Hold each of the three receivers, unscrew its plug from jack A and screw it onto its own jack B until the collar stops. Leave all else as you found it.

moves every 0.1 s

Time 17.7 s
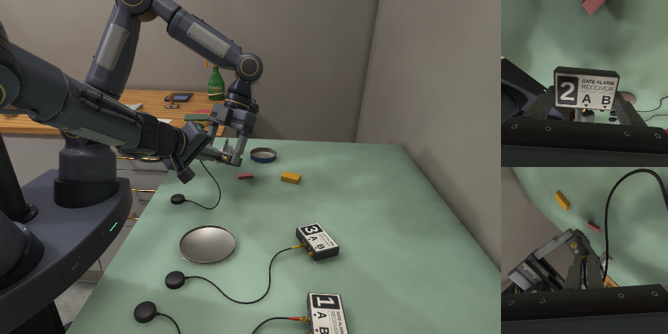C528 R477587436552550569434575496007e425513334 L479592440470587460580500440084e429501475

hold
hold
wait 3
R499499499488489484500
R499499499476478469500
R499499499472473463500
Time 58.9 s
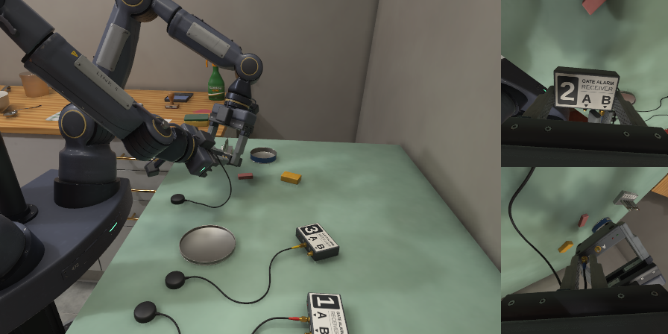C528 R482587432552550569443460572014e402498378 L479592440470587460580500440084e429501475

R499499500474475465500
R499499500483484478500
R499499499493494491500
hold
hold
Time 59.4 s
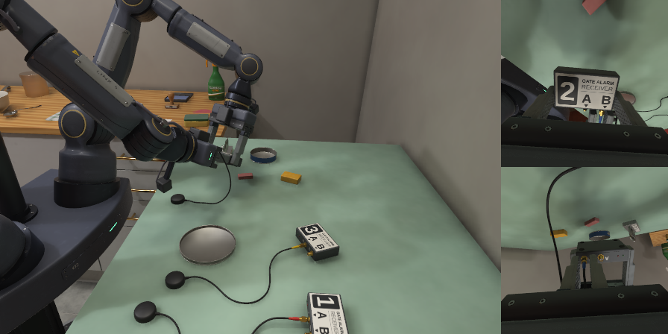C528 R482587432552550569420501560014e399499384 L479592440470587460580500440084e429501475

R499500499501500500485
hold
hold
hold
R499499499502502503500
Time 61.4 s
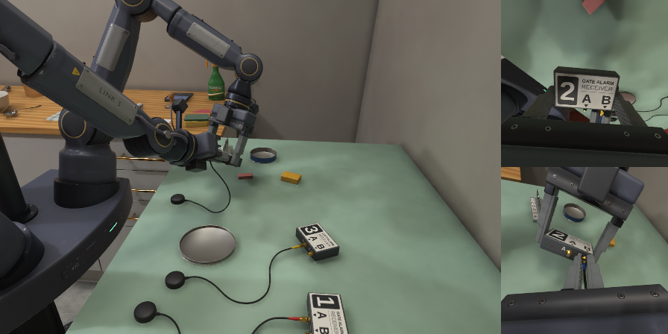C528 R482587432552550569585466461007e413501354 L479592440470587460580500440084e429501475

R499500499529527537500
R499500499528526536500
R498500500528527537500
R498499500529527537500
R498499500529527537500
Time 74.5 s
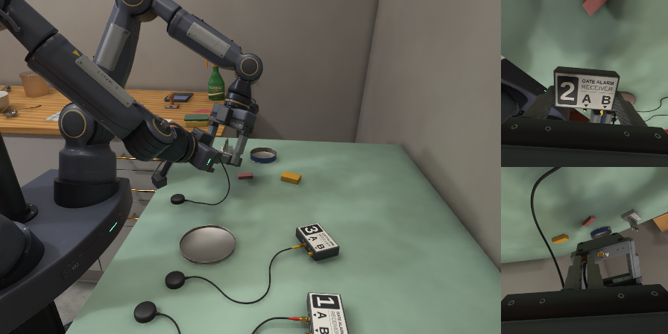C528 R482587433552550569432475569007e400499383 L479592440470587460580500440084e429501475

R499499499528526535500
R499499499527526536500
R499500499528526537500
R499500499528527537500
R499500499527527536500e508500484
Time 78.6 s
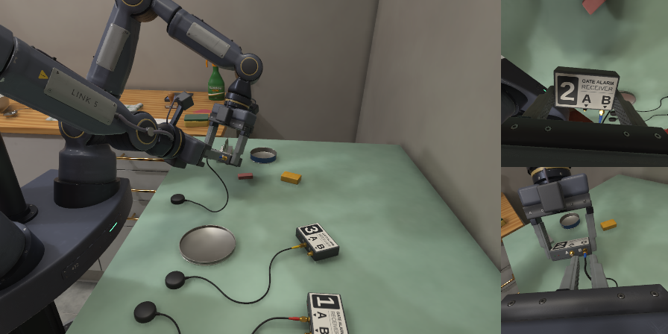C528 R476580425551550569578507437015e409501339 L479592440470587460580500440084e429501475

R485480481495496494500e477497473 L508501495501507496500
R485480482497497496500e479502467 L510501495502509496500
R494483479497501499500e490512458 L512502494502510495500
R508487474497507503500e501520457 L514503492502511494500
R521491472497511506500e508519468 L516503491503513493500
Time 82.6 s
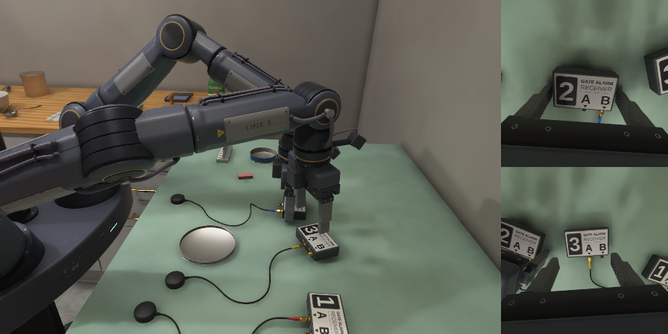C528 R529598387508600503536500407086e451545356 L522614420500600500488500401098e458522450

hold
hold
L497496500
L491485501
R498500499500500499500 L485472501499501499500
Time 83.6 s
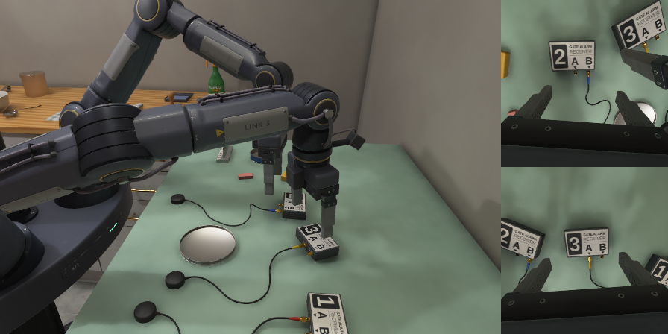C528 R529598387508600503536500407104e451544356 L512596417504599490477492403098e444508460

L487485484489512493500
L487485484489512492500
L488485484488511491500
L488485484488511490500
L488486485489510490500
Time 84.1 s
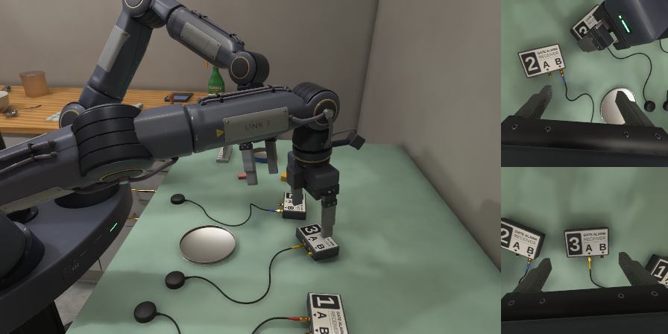C528 R529598387508600503536500407104e451544356 L506588409515594468455478413098e436503469

L487486485490510489500
L488486485490510489500
L487486486490510488500
L487487486490509488500
L487487486490509488500
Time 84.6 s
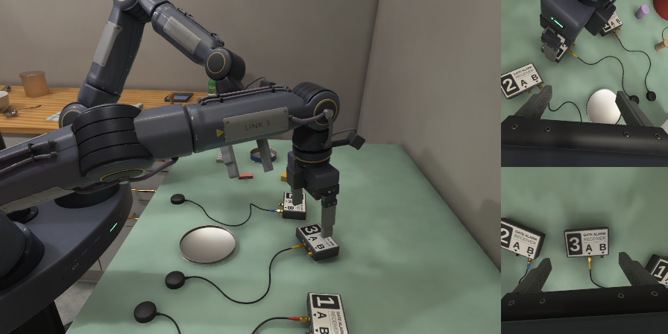C528 R529598387508600503536500407104e451544356 L499580400527580446433475430098e428501477

L486486486490509487500
L485486488490509487500
L485486488491509486500
L485486488491509486500
L483487488491509486500
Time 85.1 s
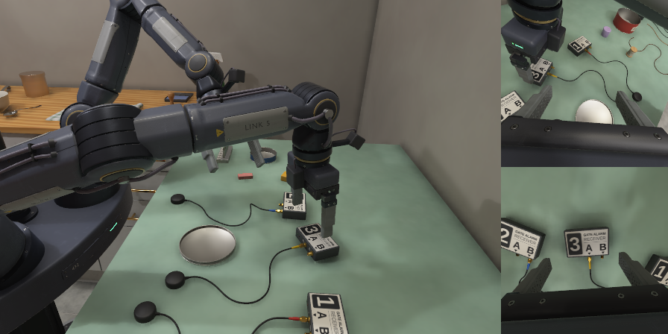C528 R529598387508600503536500407104e451544356 L493574394534564431419483444098e423502486

L483487490492508486500
L483487490492508486500
L483487490492508487500
L485488492493507488500
L490492495496504493500
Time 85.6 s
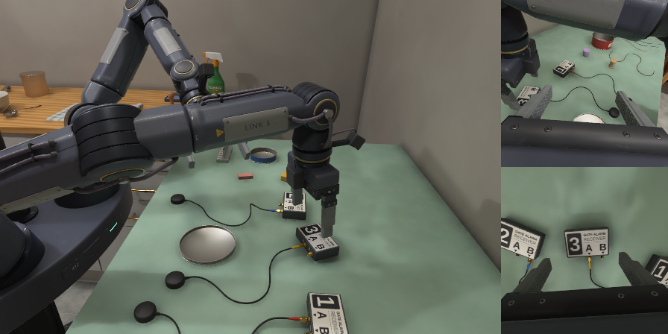C528 R529598387508600503536500407104e451545356 L485568389536544418409497458098e426511500

hold
L498499499500501499500
hold
hold
R500510498
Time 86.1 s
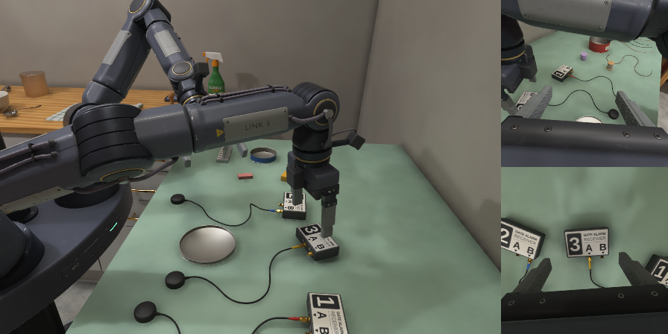C528 R529598387508600503536500407104e451545356 L483566389536541416408501461098e427513501

R501521496500501500500
R502529496
R502529498501501500500
R501524499
R500518500
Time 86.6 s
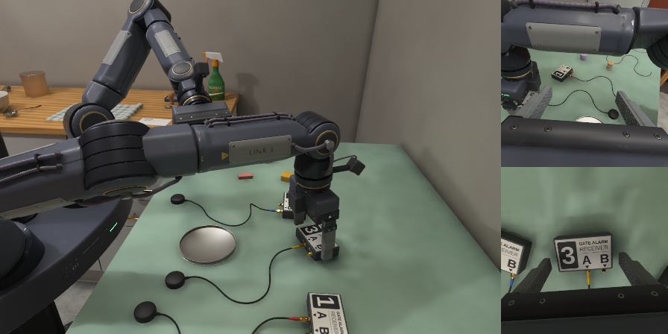C528 R530612386508600503535500406104e453550354 L483566388536541416408500461098e427513501

R499508500
hold
R499499499
hold
R499499500500500500468 L498499499500500500460
L498499499500500500460
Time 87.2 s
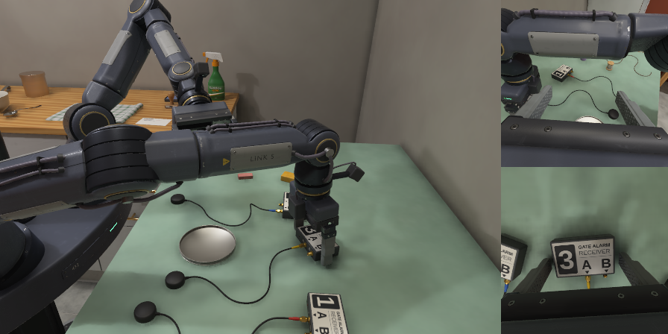C528 R531614386508600503535500406104e453551354 L483566388536541416408500461098e427513501

L499500499500500500460
L499500500500500500460
L499499500500500500460
L498499500500500500469
hold
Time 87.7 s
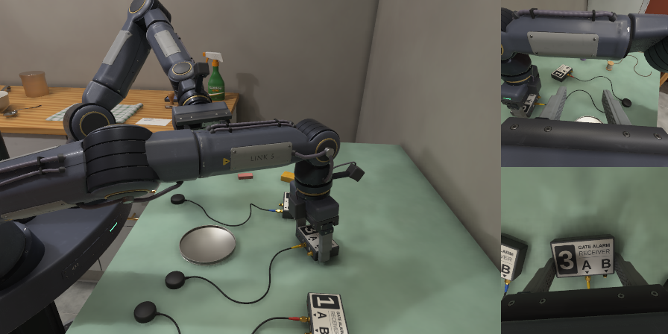C528 R531614386508600503535500406084e453551354 L483566388536541416408500461047e427513501

hold
R498498499 L499499499
R496488497
R493477494e498490493
R488466491500503502500
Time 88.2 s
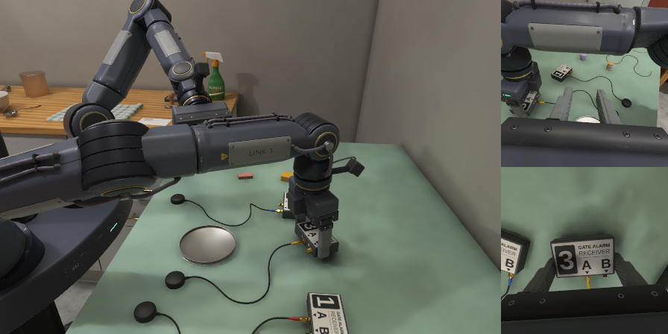C528 R529609385508600503535500406084e452548352 L483566388536541416408500461036e427513501

R483464488501507504500
R481471488502512506500
R482484487502515509500
R482493488502516510500
R483496489503516509500
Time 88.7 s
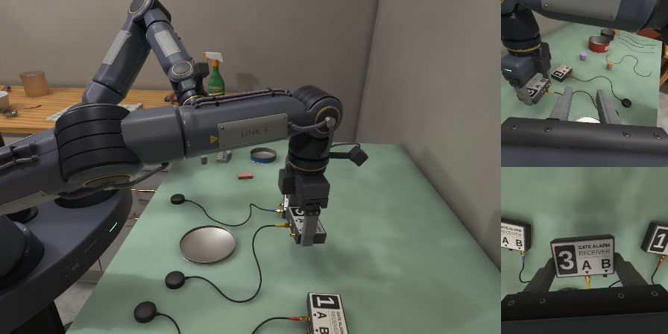C528 R521598379496600505513506401084e450542348 L483566388536541416408500461036e427513501

R482496488502516509500
R483495489502516509500
R483496490502516510500
R483496490503516510500
R483495489503516509500
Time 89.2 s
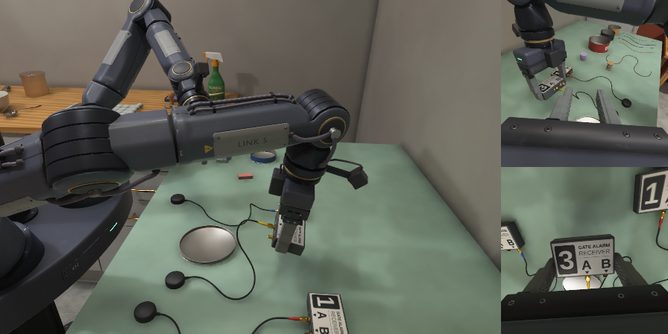C528 R513596374483598512485509402084e448541342 L483566388536541416408500461036e427513501

R483495489502516509500 L498500498501500501500
R483495490502516509500 L495503492505499506500
R484496490503516509500e496502483 L494505486508498510500e489472463
R486495490503513508500e497503484 L494503484509497510500e488473461
R488496493502511507500 L495503487510496508500e488478464
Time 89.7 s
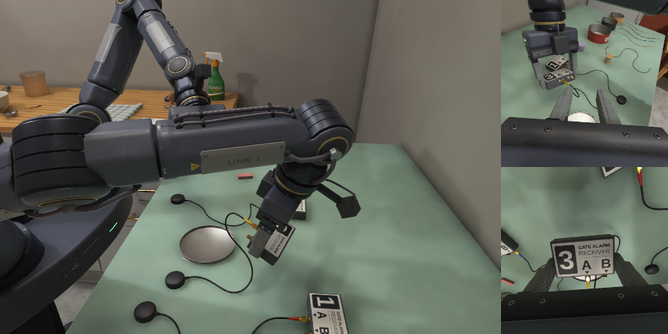C528 R505594367472593524453508412084e446541333 L482568383532552421409493458036e424503489

R489496495501511506500 L496503490510495506500e489483468
R488497494501511506500 L498504491509492504500e490487471
R489496494502511506500 L500504491508490501500e490488471
R490497494502510506500 L501502491506489499500e490489472
R491497495501508505500 L502501493503490498500e490491476
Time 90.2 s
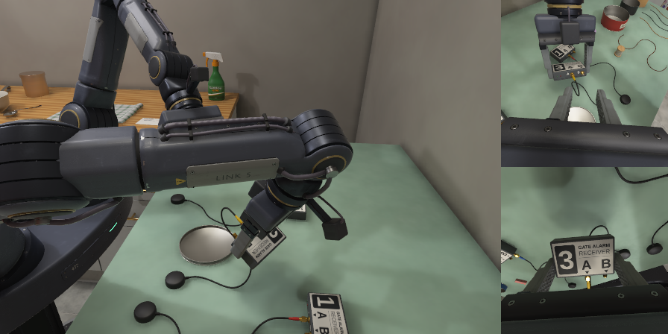C528 R500593365467589532437504422084e443540327 L481570379538565434416495447036e418496473

R491497495501508505500 L503501494500491496500e489493477
R492497496501508504500 L503502494498491495500e487493475
R493497496501506503500 L504505492498492496500
R496498498501503502500 L510518485498493496500
L516529480498495497500
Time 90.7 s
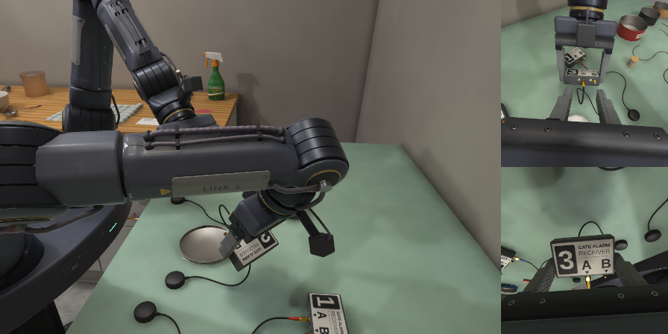C528 R496591362465586538427500431084e440539323 L485574373553561441426499433036e412492455

L516529482
L512523489499499499500
L505512496
L500502499
hold
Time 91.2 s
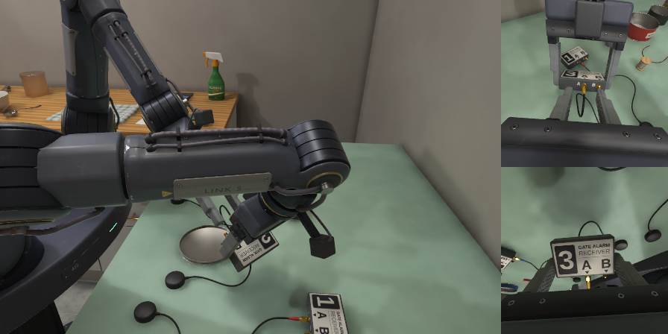C528 R496592362465586538427500431084e441539323 L490584367555559441427500432036e414495438

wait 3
R499499501
R499499502 L499499502
hold
hold
L499500500
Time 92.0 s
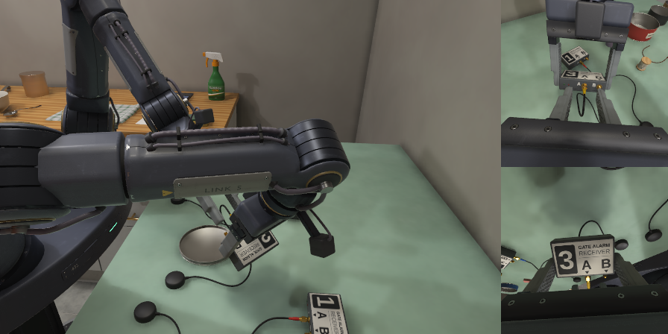C528 R496592362465586538427500431084e441539323 L490584368555559441427500431036e415495439

L499500500500500500480
L502501498
L505502495501500499500
L505504494504503496500
L504504495508508492500
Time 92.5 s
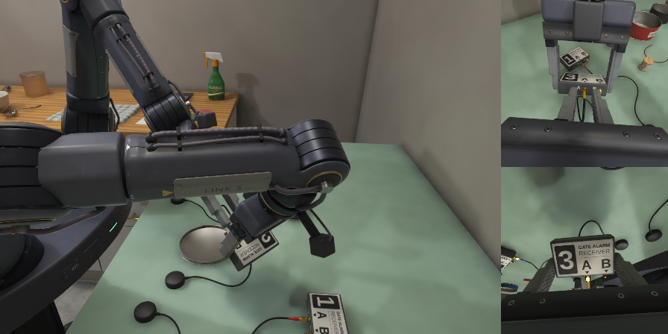C528 R496592363465586538427500431084e441539323 L492585366556559442427501432022e416496436

L503503497515516485500
L501502499521523477500
L500501499525527473500
L499500499526529472500
L500500500526528472500
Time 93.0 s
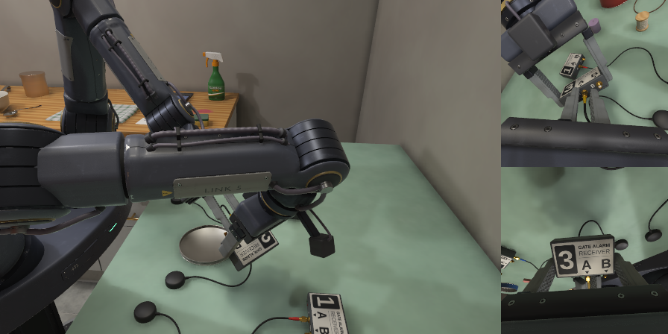C528 R496592362465586538427500431084e441539323 L493587364555560442419554479016e414497430

L500500500526528471500
L500499500526529471500e483507475
L499499501526529472500
L499499501518519481500
L499499501508508491500
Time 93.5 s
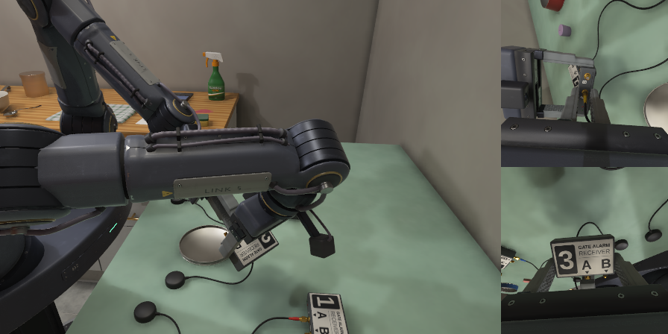C528 R496592362465586538427500431084e441539323 L493587364555560442458580542016e406500419

hold
hold
hold
L499499501499500500484
hold
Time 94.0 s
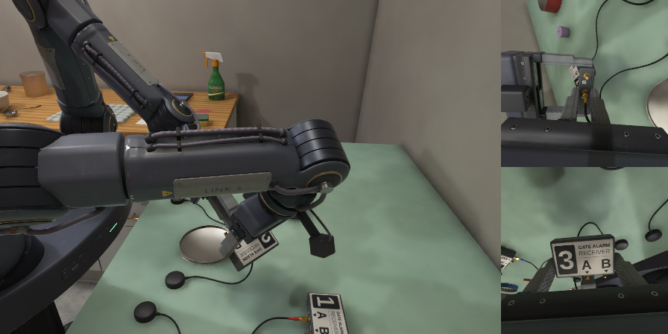C528 R496592362465586538427500431084e441539323 L494587364555559441460580544016e405500418

hold
hold
L500499500
hold
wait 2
L500499501488487513500
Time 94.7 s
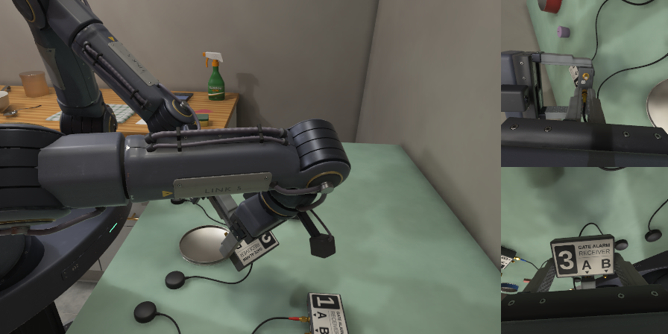C528 R497592362465586538427500431084e441539323 L493587364555559442460580544008e405500418

L500499501476474526500
L500499501471468531500
L499498501471468531500
L499498501470467532500
L499498501470468531500
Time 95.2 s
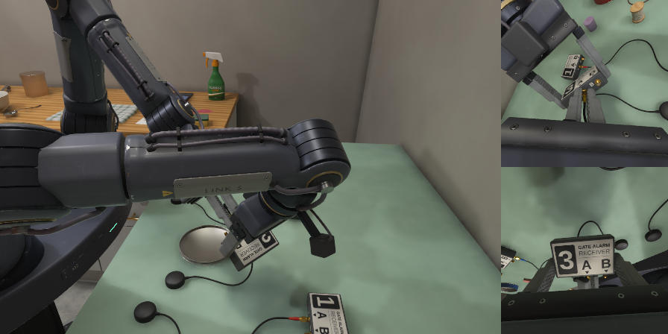C528 R497591362465586538427501431084e441539323 L493587364555560442418551474008e414497430

L499499501470468531500
L499499501470468531500
L499499501471469531500
L499498501471469531500
L499498501471469531500
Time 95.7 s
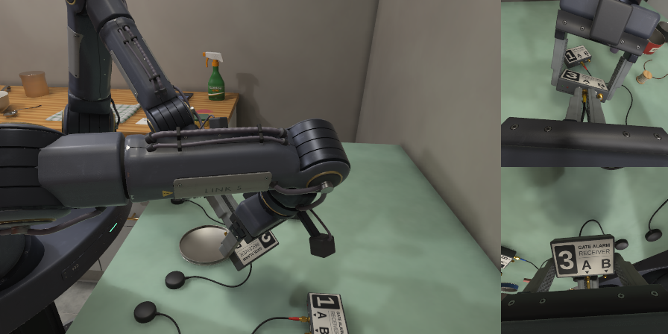C528 R496591362465585538427500431084e441539323 L493587365555560442437484424008e419497437

L499498501471468531500
L499499501471469530500
L499499501471469530500
L499499501472469530500
L499498501471468531500
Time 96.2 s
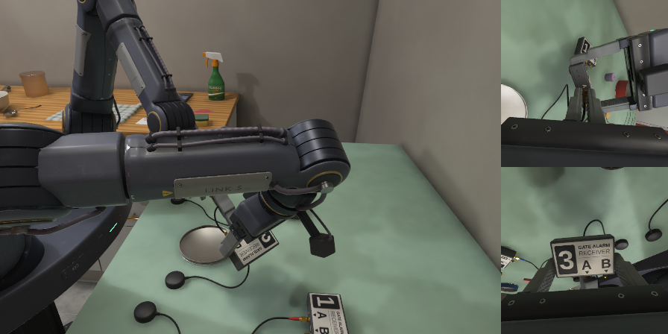C528 R496591363465585538427500431084e441539323 L494587365555560442520423439008e423497441

L499498501471469530500
L499498501471468531500
L499499501472469530500e505501504
L498499501472469530500
L498499501471469530500
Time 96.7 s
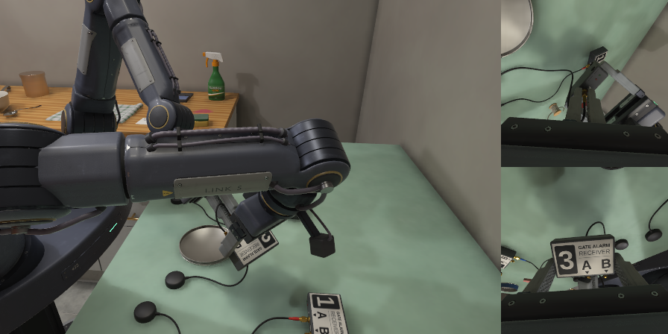C528 R496591363464585538427500431084e441539323 L493587365555560442575434503008e426498444

L499498501471469530500
L499498501471468531500
L498498500473471529500
L498499500483482518500
hold
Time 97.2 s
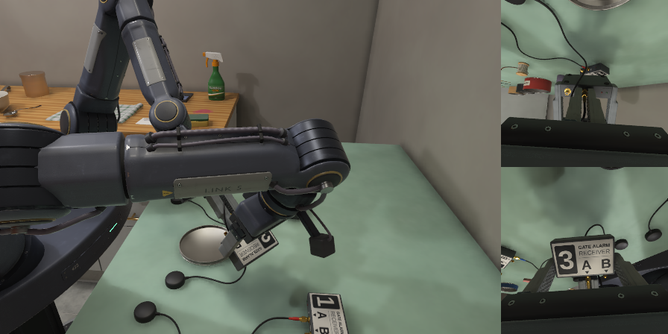C528 R496592362464585538427500431084e441539323 L493587365555560442573499568008e431500449

hold
hold
L498498501500500500510
L499498501500500500507
hold
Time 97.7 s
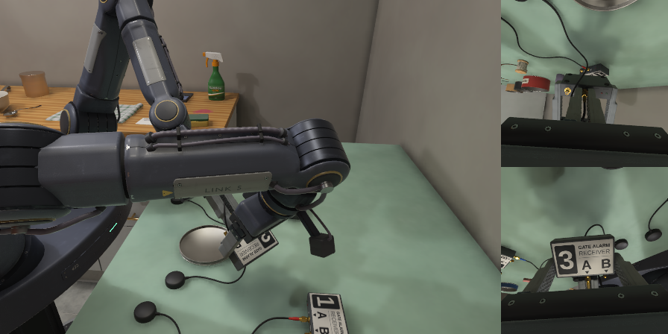C528 R496591363464585538428500431084e441539323 L493587365555560442572500569008e431499449

hold
hold
hold
L499500501507508493500
L499500501518520480500
